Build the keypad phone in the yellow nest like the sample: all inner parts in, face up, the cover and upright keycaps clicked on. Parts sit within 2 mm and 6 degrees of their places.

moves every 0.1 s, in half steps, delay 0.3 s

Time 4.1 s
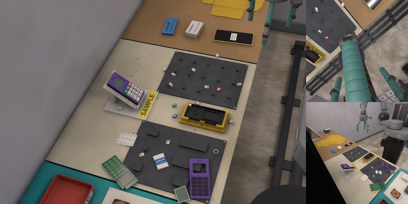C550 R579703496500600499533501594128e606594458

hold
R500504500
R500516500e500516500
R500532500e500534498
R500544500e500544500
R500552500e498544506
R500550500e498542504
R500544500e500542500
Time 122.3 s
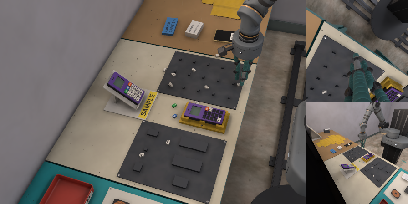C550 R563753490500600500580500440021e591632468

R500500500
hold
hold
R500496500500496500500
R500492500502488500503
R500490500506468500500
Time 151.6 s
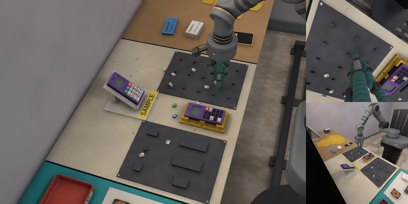C550 R541752485500600500576500435019e581639465

R504490404496558498500
R503496430496542500500
R501502458498524500500
R499504482498512500500
hold
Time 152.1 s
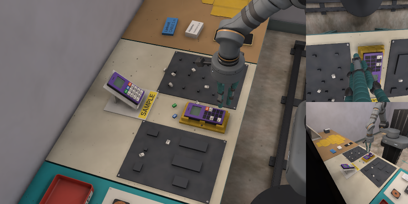C550 R542748457501600500529500404019e583633450

hold
hold
R498502500
R498506500500498500500
R498508500500498502500
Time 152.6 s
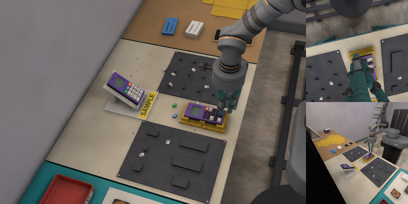C550 R543749452501600499517499402019e583633447

R498510500502498502500
hold
R498504500
hold
R500500500500500500510
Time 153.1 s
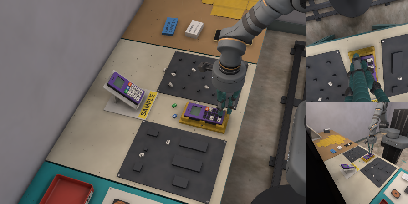C550 R542750452500600500518500402019e582633447

R500500500500498500506
hold
hold
R500498500
R500490500
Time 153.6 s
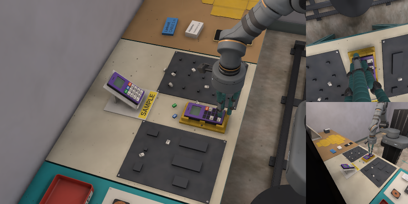C550 R542751452500600500519500402024e582634447

R500484496496502500500
R499484480478502495500
R498488466460500491500
R494496474468498494500
R497506488
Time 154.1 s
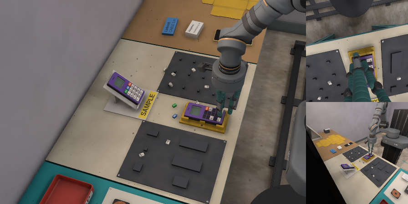C550 R542749451500600499519499402025e583633447

R500514494496500500500
R502518496
R502522496
R503526492
R503526492
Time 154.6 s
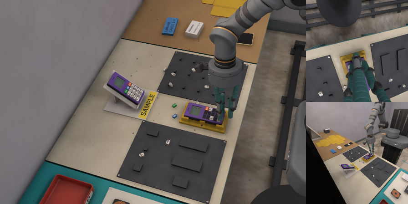C550 R541748446504598480519479404025e579635453

hold
hold
R500508496
R500492498
R500480502
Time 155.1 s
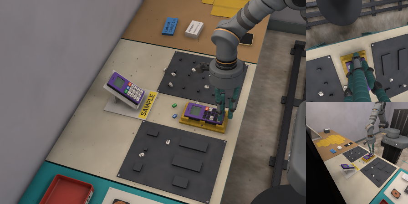C550 R541749446503598481519481404024e579634452

R502474504
R497486518500494502500
R487500539502486504500
R479510569506476504500
R474512592508468507503
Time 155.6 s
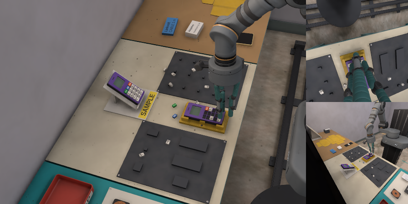C550 R541746446504598479519479404025e581633453

R469514604507464509500
R469514608509462509500e481530545
R469516608512462507500
R469514608512462507500
R467516608512462507500
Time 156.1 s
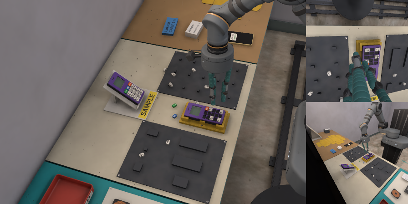C550 R536747465503599484541484410028e576637461

R467516608512462505500
R469514606512464505500
R469512600512464505500
R477510581510472503500
R484506553506482502500
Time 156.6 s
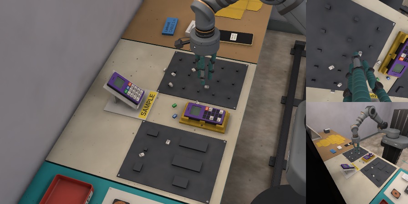C550 R528751491502600492568493427028e569646474

R492502528504490502500
hold
R498500500
hold
hold
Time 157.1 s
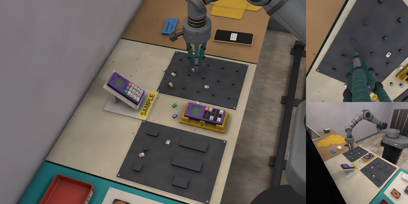C550 R522754512500600498585499447028e564652482

hold
R500506500
R500514500
R500520500
R500520500
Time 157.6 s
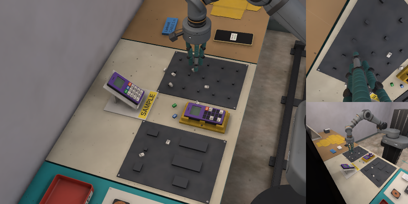C550 R522754512500600499585500447028e564652482

R500514500
R498508500
hold
R500502500
R500500500502500500488
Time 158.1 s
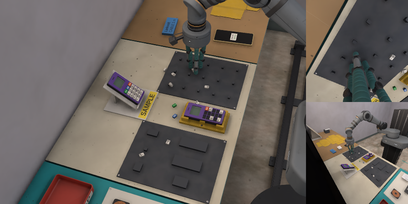C550 R522758512500600499585499447028e563654483

hold
hold
hold
hold
hold
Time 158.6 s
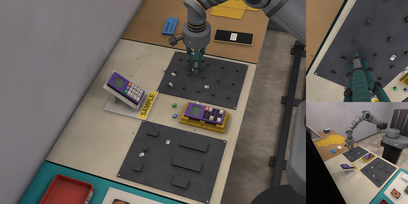C550 R522758512500600500585500447021e563654482

hold
R500494496
R503486486500504500500
R509480460500514500500e516482475
R514478433498524500500
R520478411498530500500
R521480399498534500500
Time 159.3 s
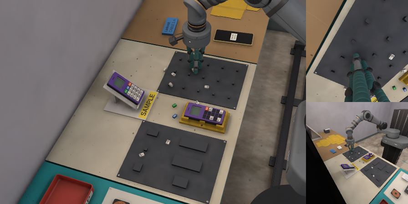C550 R522757511500600500584500446019e563653481

R523482393498538498500
R523482393498538498500
R523482393498538498500
R521482393498538500500
R521484393498538500500
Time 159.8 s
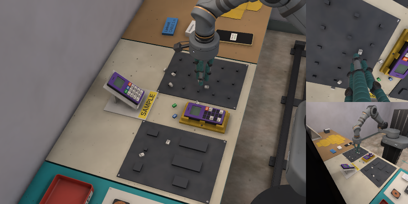C550 R527752488500600500566501425019e570643467

R521488393496538498500e526484446
R521494399496536498500
R520502409498534500500
R514508435498524500500
R508510462498514498500
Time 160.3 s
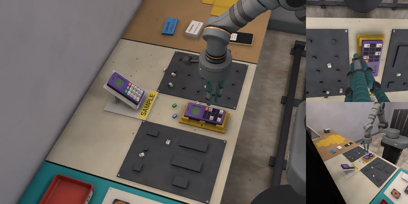C550 R533747459500600501535500407019e577635451

R501506486
hold
hold
hold
R498504502498500496500
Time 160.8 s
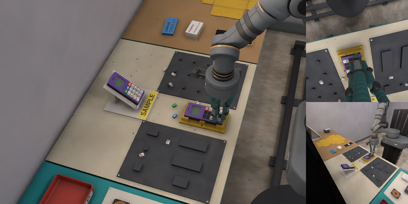C550 R536748444501600500517500402019e579634444

R498506502497502490500
R496508502495502486500
R494508502495500486500
R496506500497500490500
R498504500
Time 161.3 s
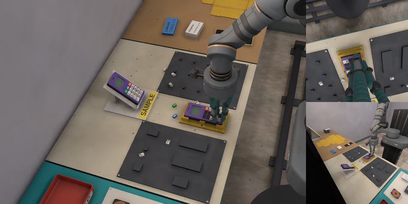C550 R536749444504600498517498401019e576635445

hold
R500500502500500502510
R500500500500500500506
R500500500
hold
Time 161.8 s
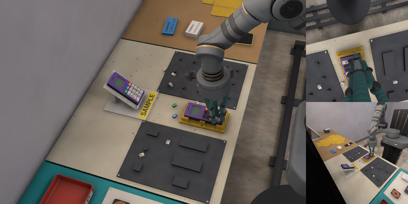C550 R535750444512599496516494401019e571638446

hold
R500492500
R500482496498500502500
R499484478481502509500
R500490464467502516500
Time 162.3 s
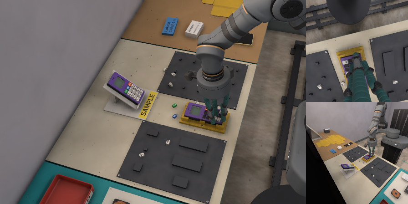C550 R536750444512599496516494401025e571638446

R498498474475502514500
R499506490
R498516496
R500518496
R500524494
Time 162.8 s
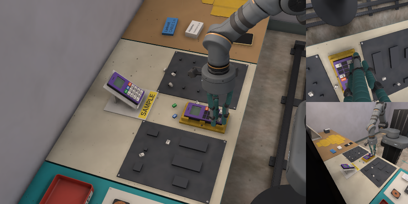C550 R535748439503598480516479403025e576636449

R501528492
R499528492
hold
hold
R501526490
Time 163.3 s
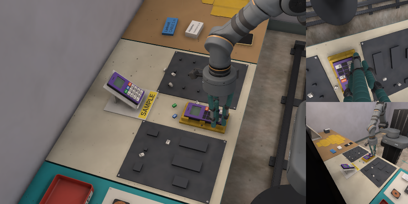C550 R535749439502598481516481403024e576636448

hold
hold
hold
R500510494
R498494498
